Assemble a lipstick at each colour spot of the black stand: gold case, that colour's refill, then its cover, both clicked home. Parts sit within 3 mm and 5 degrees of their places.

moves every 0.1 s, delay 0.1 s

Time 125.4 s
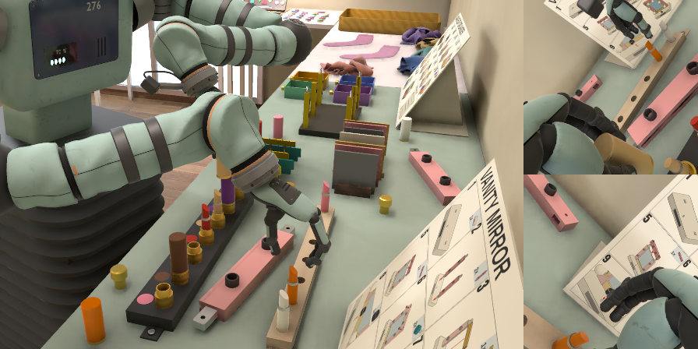C526 R510597398500600500592500462039t512514604i520565605m505565605e418563384 L480586451501600501413500550019t513477604i520446605m506446605e511549516

L495505497
L498501501
hold
hold
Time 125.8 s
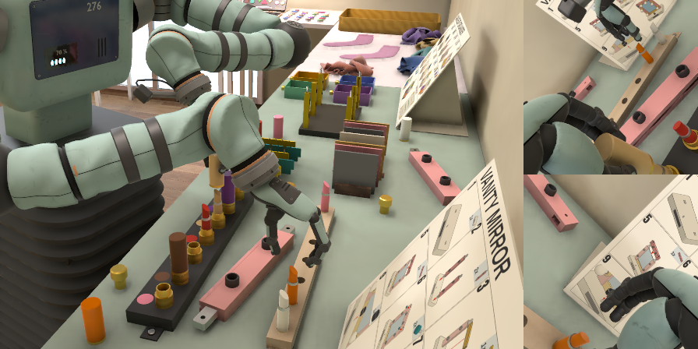C526 R510597398500600500592500462039t512514604i520565605m505565605e418563383 L479588450500600500413500550019t513477604i520446605m506446605e510551515

hold
hold
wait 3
R499507502t500504500i500496500m500497500 L499501501
R499517502t500505500i500495500m500495500 L500504501t501490498
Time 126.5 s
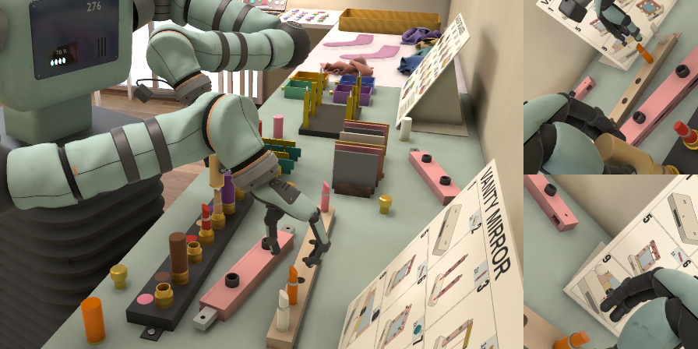C526 R510598398500600500592500462038t512514604i520564605m505565605e417564384 L479589450500600500413500550019t513477604i520446605m506446605e510551516

R499523502t500505500 L500509501
R499524501t500504500i500495500m500495500 L499514501
R499518501t500504500i500496500m500495500 L499519501
R499510501i500496500 L499521501
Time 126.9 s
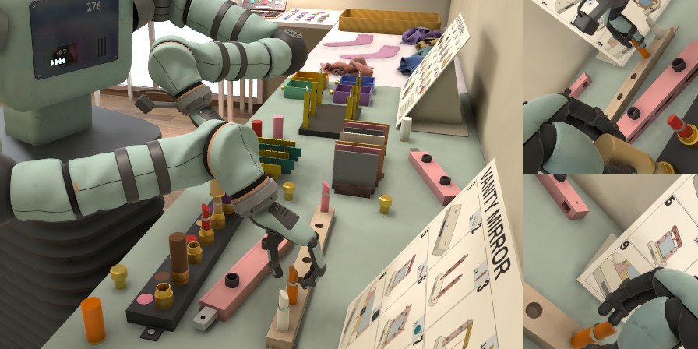C526 R510609398500600500592500462026t513520604i520558605m505558605e416568386 L480595450500600500413500550019t513478604i520446605m506446605e509557518

R500503501t500504500i500496500m500495500 L498517501
Rt500504500i500496500m500495500 L499512500
Rt500504500i500495500m500495500 L499508500
Rt500504500i500495500m500495500 L499506501
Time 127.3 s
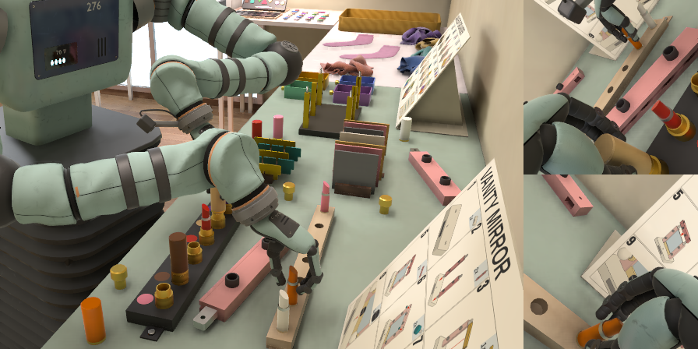C526 R510610398500600500592500462016t513524604i520553605m505552605e416568386 L480602450500600500413500550019t513478604i520446605m506446605e507562519

Rt500504500i500495500m500495500
Rt500504500i500495500m500495500 L499499501
Rt500499500i500495500m501500500
Rt500499500i500495500
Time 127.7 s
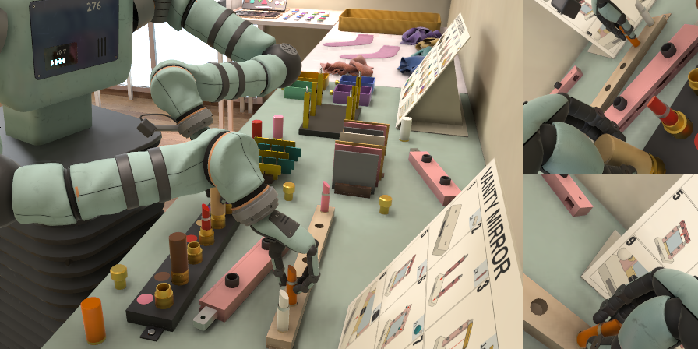C526 R510610398500600500592500462010t513526605i521548606m505549606e416568386 L480603450500600500413500550019t513478604i520446605m506446605e507562520

Rt500504499i499499499m500498499
Rt501510498i499499499m499495499
hold
Ri499497499m500496498
